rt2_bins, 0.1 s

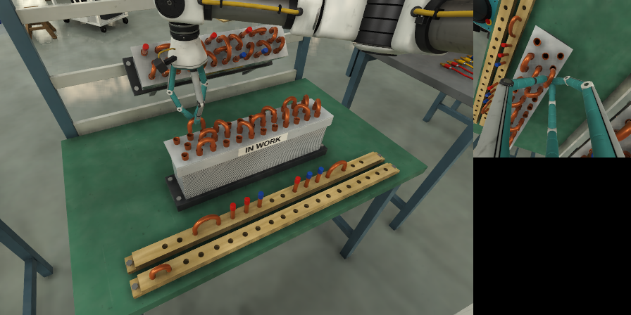R 636 -39 205, 0 0 -100, 100 -1 0, 9, tips 0 -19 199, 5 4 200, -6 4 199. Base. Camera 84 134 620, 62 -34 -70, -46 -89 2

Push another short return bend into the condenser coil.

0 128 128 127 128 128 128 255 128 128 128 128 128 128 128 128 128 128 128 128
